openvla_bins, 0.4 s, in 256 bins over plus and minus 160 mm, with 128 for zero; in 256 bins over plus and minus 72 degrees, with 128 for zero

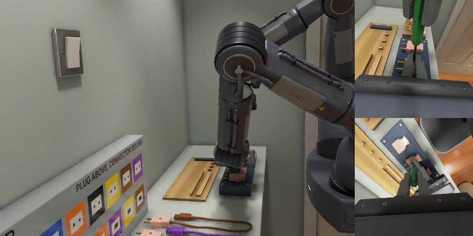R 185 46 1138, 5 98 18, 68 10 -73, 15. L 189 137 1150, 24 22 94, 97 -1 -25, 4. Base. Camera 417, -5 -98 -18

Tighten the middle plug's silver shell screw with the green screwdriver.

128 128 128 131 194 141 0 128 128 128 128 128 128 14 128 128 128
